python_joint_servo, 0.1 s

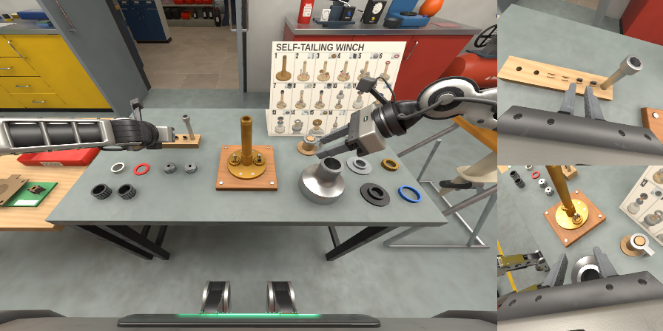R joints 103 73 -109 118 -71 46 -29, 428 -193 175, 27 58 -77, 90 -43 -1, 49. L joints 91 55 -118 99 -149 39 82, 585 291 78, 74 0 -67, 0 -100 0, 17. Torso joints 381. Base. Head 0 50. Camera 117 0 470, 64 0 -77, 0 -100 0
right.servo_j([1.805, 1.271, -1.909, 2.063, -1.243, 0.796, -0.499])
right.gripper.move(0.049)
left.servo_j([1.594, 0.965, -2.065, 1.730, -2.609, 0.681, 1.427])
left.gripper.move(0.017)
torso.move(0.381)
base.move(0.000, 0.000, 0.000)
head.move(0.001, 0.874)

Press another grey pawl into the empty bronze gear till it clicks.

left.servo_j([1.586, 0.959, -2.062, 1.718, -2.614, 0.675, 1.430])
